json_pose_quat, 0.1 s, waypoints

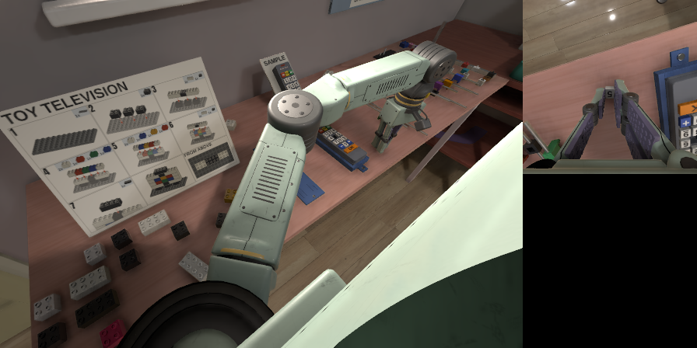R 406 -640 26, 0 0 -100, 30 95 0, 13. Base. Camera 218 -44 496, 51 -37 -78, -58 -81 0
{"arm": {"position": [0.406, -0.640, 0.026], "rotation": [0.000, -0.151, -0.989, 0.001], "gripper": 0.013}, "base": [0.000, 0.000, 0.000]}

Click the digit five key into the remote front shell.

{"arm": {"position": [0.407, -0.638, 0.055], "gripper": 0.008}}
